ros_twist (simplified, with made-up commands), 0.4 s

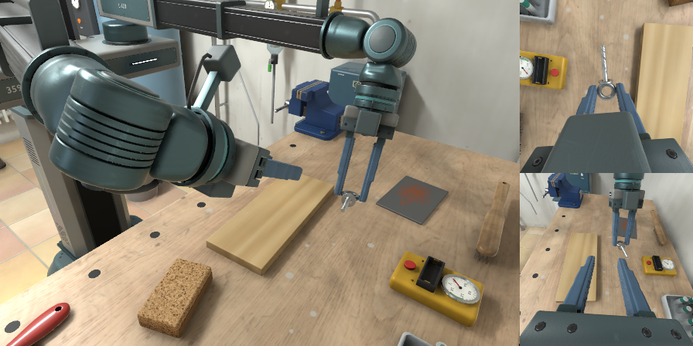R 866 -159 1093, 1 86 -51, 100 -1 0, 36. L 915 -2 992, 6 -35 -94, -97 -23 3, 30. Camera 1070 -471 1310, -51 68 -52, 79 61 2

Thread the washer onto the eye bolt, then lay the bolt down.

right_twist: {linear: {x: 0.000, y: 0.001, z: 0.004}, angular: {x: 0.03, y: 0.00, z: 0.00}}
right_gripper: {position: 0.036}
left_twist: {linear: {x: 0.017, y: 0.026, z: -0.010}, angular: {x: 0.13, y: 0.01, z: 0.08}}
left_gripper: {position: 0.000}
